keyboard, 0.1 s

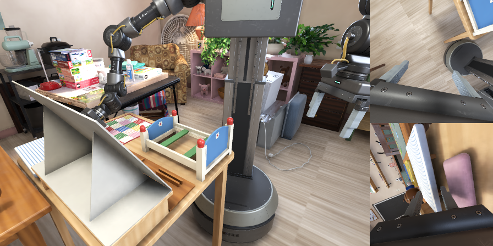R -468 431 741, -58 47 -67, 30 88 35, 46. L 372 260 490, -17 99 -3, -14 0 99, 110. Base. Camera 491, -1 46 89, 100 3 0

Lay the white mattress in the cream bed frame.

R> a6 f6 s8
